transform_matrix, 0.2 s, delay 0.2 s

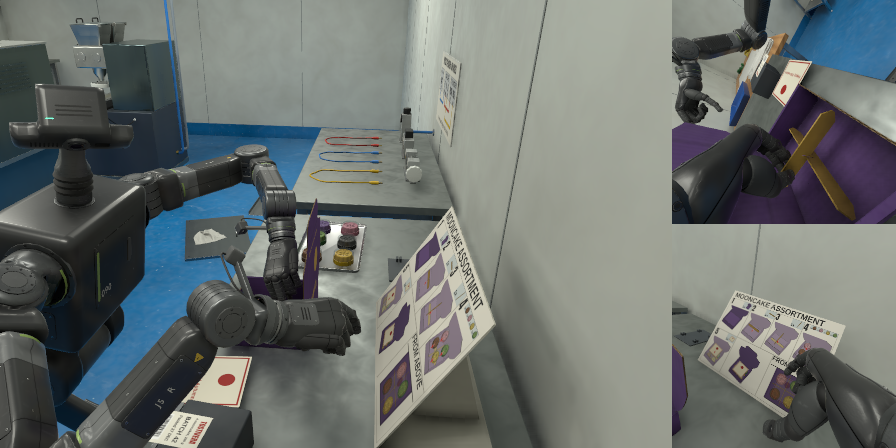R 562 -178 172, 18 49 -85, 93 19 31, 48, tips 15 4 125, 15 90 126, 6 44 74, -10 41 66, -21 39 60. L 444 80 54, 33 -7 -94, 12 99 -3, 0, tips 16 -39 124, 23 -53 125, 6 -50 125, -10 -43 56, -22 -42 51. Base. Camera 618 -791 656, -7 90 -42, 100 9 2
right matrix: -0.318 0.930 0.184 0.562 0.850 0.193 0.490 -0.178 0.420 0.313 -0.852 0.172; gripper: 0.048; thumb: 0.015 0.004 0.125; index: 0.015 0.090 0.126; middle: 0.006 0.044 0.074; ring: -0.010 0.041 0.066; little: -0.021 0.039 0.060
left matrix: -0.937 0.117 0.330 0.444 0.099 0.993 -0.071 0.080 -0.336 -0.034 -0.941 0.054; gripper: 0.000; thumb: 0.016 -0.039 0.124; index: 0.023 -0.053 0.125; middle: 0.006 -0.050 0.125; ring: -0.010 -0.043 0.056; little: -0.022 -0.042 0.051
base: 0.000 0.000 0.000

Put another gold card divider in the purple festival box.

right matrix: -0.318 0.930 0.184 0.562 0.850 0.193 0.490 -0.178 0.421 0.313 -0.852 0.172; middle: 0.006 0.044 0.075; little: -0.021 0.039 0.059
left matrix: -0.937 0.117 0.329 0.443 0.099 0.993 -0.071 0.079 -0.335 -0.034 -0.942 0.043; thumb: 0.016 -0.049 0.120; index: 0.023 -0.049 0.124; middle: 0.006 -0.044 0.121; ring: -0.011 -0.043 0.056
